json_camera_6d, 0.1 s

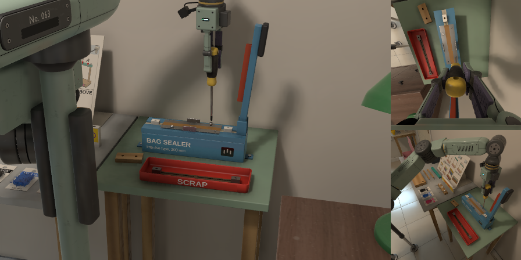R 39 -174 1329, 0 91 41, 33 -38 86, 30. Base. Camera 642, 3 -91 -41
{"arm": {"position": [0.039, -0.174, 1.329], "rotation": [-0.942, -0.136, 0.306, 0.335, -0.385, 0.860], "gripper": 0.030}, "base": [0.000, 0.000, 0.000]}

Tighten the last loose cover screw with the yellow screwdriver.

{"arm": {"position": [0.038, -0.169, 1.330], "rotation": [-0.941, -0.137, 0.309, 0.338, -0.384, 0.859], "gripper": 0.001}, "base": [0.000, 0.000, 0.000]}
